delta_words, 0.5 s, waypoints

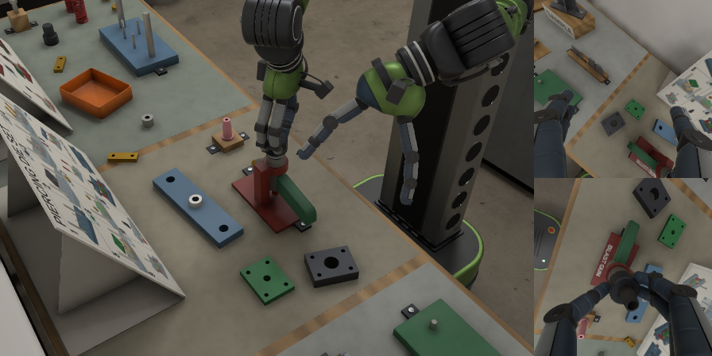R 15 682 816, -9 97 -22, -41 -23 -88, 31, tips 0 -25 144, 12 22 146, -12 24 146. L 120 571 616, -38 77 -52, -91 -19 38, 126, tips 0 75 145, 12 -74 147, -12 -74 147. Base. Camera 823, 0 69 73, 100 0 0

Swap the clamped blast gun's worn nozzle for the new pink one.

R left 6 up 1 ccw 78 close 15t500524491i500482493m500481494 L left 1 tipaway 0 B500500500
